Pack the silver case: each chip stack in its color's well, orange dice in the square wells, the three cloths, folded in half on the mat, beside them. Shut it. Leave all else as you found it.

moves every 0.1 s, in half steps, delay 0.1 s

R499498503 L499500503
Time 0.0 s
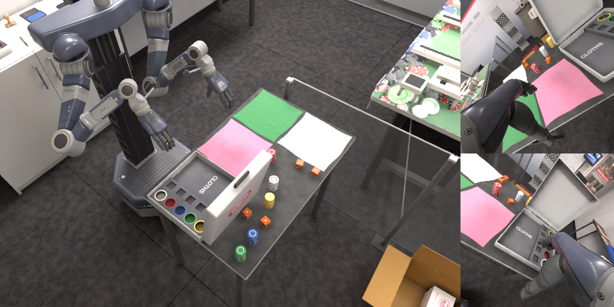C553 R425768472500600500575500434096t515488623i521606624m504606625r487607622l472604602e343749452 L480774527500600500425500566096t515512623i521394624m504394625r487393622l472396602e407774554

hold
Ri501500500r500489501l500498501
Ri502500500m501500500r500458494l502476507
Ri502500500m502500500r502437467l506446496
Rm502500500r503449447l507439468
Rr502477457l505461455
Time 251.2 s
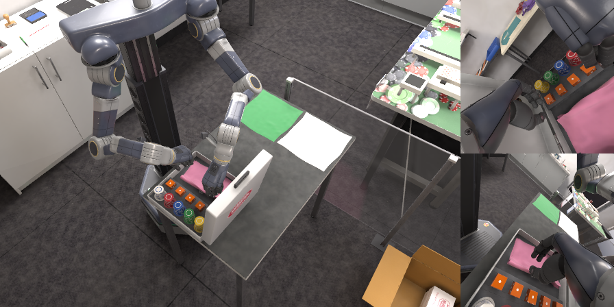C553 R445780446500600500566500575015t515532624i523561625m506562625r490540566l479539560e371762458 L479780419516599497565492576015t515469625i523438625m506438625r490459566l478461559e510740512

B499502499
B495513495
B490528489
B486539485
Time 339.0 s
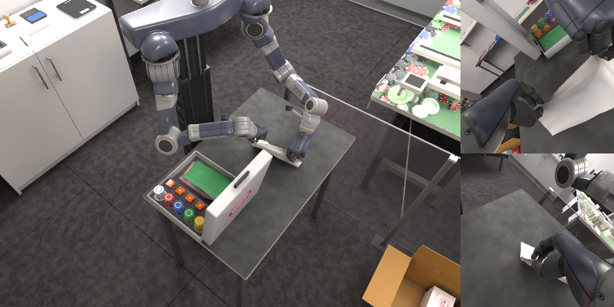C553 R518796489500600500558500581000t516545622i523558624m505556624r490543556l478542551e432767468 L559797469503600499557499582000t517456622i524443625m505445624r490457556l478458551e554762560

R495468503500490500500 L500472518498490496500
R495466503500488500500 L501472520498490496500
R496468505500488500500t501513494i499492497 L501474520498488496500
R497468504500488500500 L502476521498486496500
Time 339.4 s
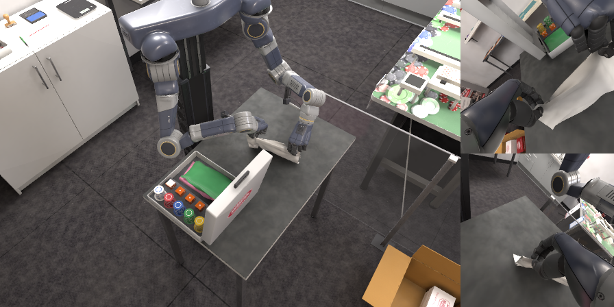C553 R517789490500600500551500586000t516545622i523558624m505556624r490543556l478542551e435764462 L560791473506600497551499586000t517456622i524443625m505445624r490457556l478458551e550764563

R496468502500486500500 L500476522498486496500
R495470503500486500500 L500476522498488496500
R496470505502486499500 L502476521498488496500
R496470505502486499500 L502476521498486496500
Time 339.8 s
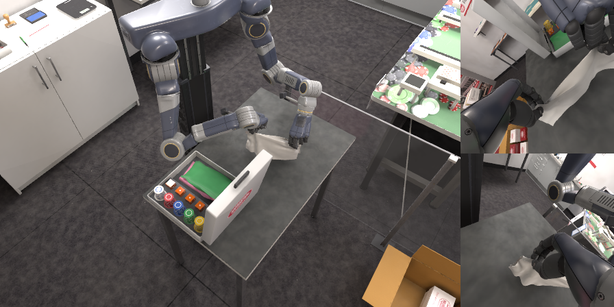C553 R517782490500600500542500591000t516546622i523558624m505556624r490543556l478542551e439761456 L561786477509600496541500591000t517456622i524443625m505445624r490457556l478458551e544766565

R495472503500486500500 L502476521498486496500
R496476502500488500500 L501480520500488496500
R497480504500490500500e516482478 L502484517500490496500
R497484504500492500500 L502486513499494498500
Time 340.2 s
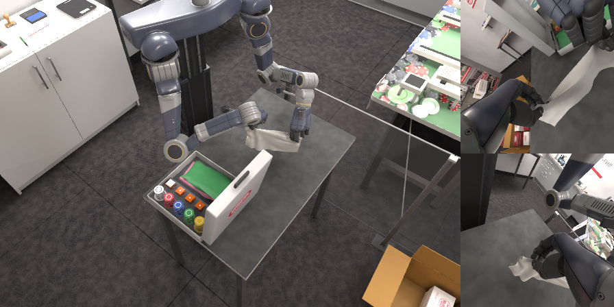C553 R517776491500600500533500595000t516546622i523558624m505556624r490543556l478542551e444758451 L562781481512599496532500595000t517456622i524443625m505445624r490457556l478458551e538768566

R496488502500494500500 L500490509499496498500
R496494502
L499498503
hold
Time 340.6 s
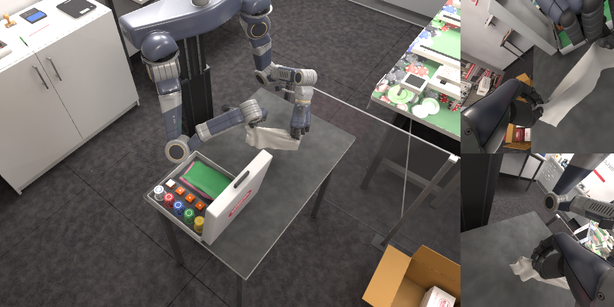C553 R516774491500600500529500596000t516546622i523558624m505556624r490543556l478542551e445756449 L562780483513599496529500596000t517456622i524443625m505445624r490457556l478458551e536769566

hold
hold
hold
hold
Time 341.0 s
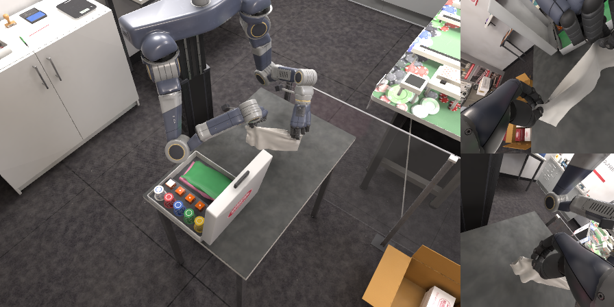C553 R516774491500600500529500596000t516546622i523558624m505556624r490543556l478542551e445756449 L562779483513599496529500596000t517456622i524443625m505445624r490457556l478458551e536769566

hold
hold
hold
hold
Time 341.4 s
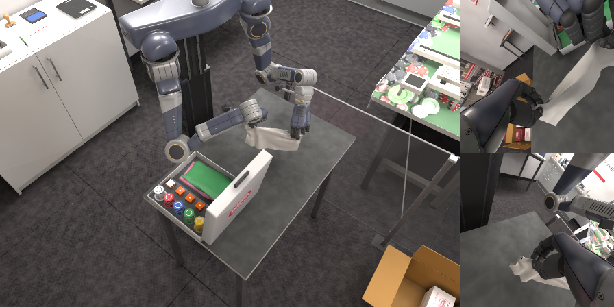C553 R516774491500600500529500596000t516546622i523558624m505556624r490543556l478542551e445756449 L562779483513599496529500596000t517456622i524443625m505445624r490457556l478458551e536769566

hold
hold
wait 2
B500500499
B497499491
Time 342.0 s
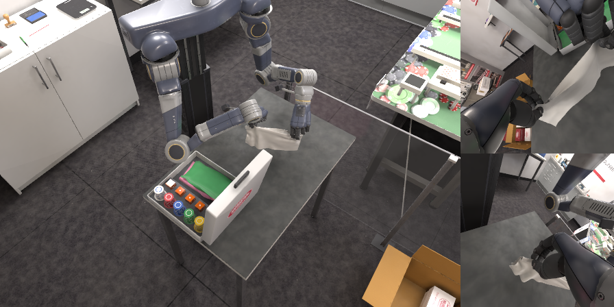C553 R516774491500600500529500596000t516546622i523558624m505556624r490543556l478542551e445756449 L562779483513599496529500596000t517456622i524443625m505445624r490457556l478458551e536769566

B490497477
B484496462
B479495449
B475494439
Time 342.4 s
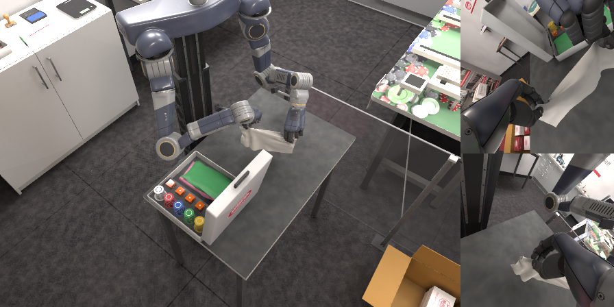C553 R508774490500600500537500593000t516546622i523558624m505556624r490543556l478542551e436756453 L553780478513599495538500593000t517456622i524443625m505445624r490457556l478458551e534769564

B472493434
B472493433
B474494436
B477495444
